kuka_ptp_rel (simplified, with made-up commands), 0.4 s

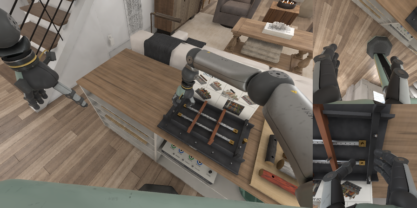R joints 79 13 -93 56 -79 -7 66, 629 -107 92, 1 -1 -100, 39 92 0, 46, tips 0 -32 145, 23 31 147, 0 31 147, -23 31 147. L joints 161 62 -140 131 -84 31 -123, 376 344 382, 0 0 -100, 0 -100 0, 126, tips 0 76 145, 23 -74 147, 0 -74 147, -23 -74 147. Torso joints 747. Base. Camera 130 8 731, 60 5 -80, 8 -100 0

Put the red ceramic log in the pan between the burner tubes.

R: PTP_REL {A1 10.15, A2 14.77, A3 -14.73, A4 24.58, A5 7.76, A6 7.15, A7 -12.21}
R: GRIP(45.9)
L: PTP_REL {A1 -0.14, A2 0.13, A3 -0.14, A4 -0.02, A5 0.08, A6 -0.25, A7 -0.08}
SET_torso({t1 1.3})
